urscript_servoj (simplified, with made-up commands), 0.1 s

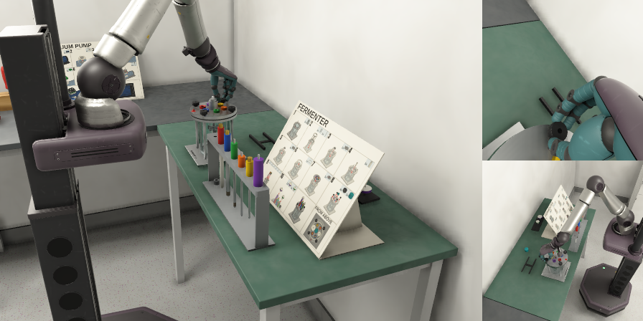R joints -24 43 29 101 92 -26 -90, 465 386 194, -1 0 -100, 89 46 0, 16, tips 14 30 124, 23 61 125, 5 61 125, -10 42 56, -22 42 51. Torso joints 801. Base. Camera 75 -1169 711, 26 86 -43, 96 -28 0
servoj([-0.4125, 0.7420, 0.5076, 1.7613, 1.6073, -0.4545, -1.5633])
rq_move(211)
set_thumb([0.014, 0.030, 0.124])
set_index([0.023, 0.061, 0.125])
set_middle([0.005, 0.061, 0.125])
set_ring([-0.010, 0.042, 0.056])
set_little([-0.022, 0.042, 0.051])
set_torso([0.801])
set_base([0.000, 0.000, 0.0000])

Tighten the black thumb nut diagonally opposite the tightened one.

servoj([-0.5148, 0.7648, 0.4824, 1.7071, 1.7073, -0.6917, -1.3301])
rq_move(252)
set_thumb([0.019, 0.065, 0.108])
set_index([0.020, 0.043, 0.118])
set_middle([0.005, 0.044, 0.117])
set_little([-0.021, 0.042, 0.051])
set_base([0.000, 0.000, -0.0006])
